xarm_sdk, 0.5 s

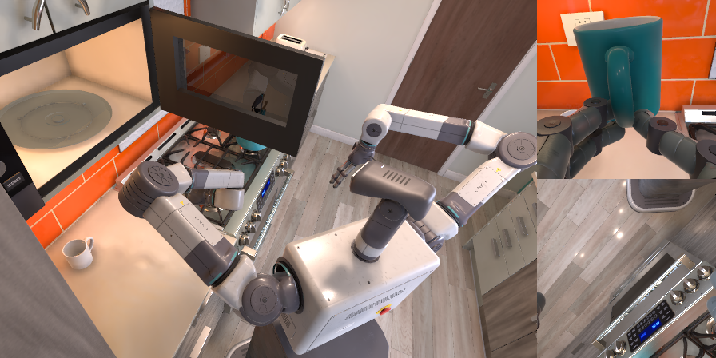R 319 -258 430, 0 0 -100, 0 100 0, 126, tips 0 -75 146, 12 74 147, -12 74 147. L 539 348 326, 60 77 -20, 77 -63 -12, 2, tips 0 13 144, 12 -4 146, -12 -8 146. Camera -227 451 1166, 60 -39 -70, -41 -90 15
right.set_servo_cartesian([319.5, -258.1, 430.0, 179.9, -0.1, 179.9])
right.set_gripper_position(850)
right.move_thumb(0.0, -74.9, 145.6)
right.move_index(11.5, 73.6, 146.7)
right.move_middle(-11.5, 73.6, 146.7)
left.set_servo_cartesian([538.9, 348.0, 326.3, -150.0, -76.3, 21.3])
left.set_gripper_position(12)
left.move_thumb(0.0, 12.5, 143.9)
left.move_index(11.5, -4.4, 145.9)
left.move_middle(-11.5, -8.2, 146.1)

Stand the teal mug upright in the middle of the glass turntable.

right.set_servo_cartesian([319.2, -258.6, 430.0, 180.0, 0.0, 179.9])
left.set_servo_cartesian([494.2, 344.9, 445.9, -148.4, -76.5, 17.5])
left.set_gripper_position(0)
left.move_thumb(0.0, -9.2, 132.2)
left.move_index(11.5, 13.3, 135.2)
left.move_middle(-11.5, 12.7, 135.2)
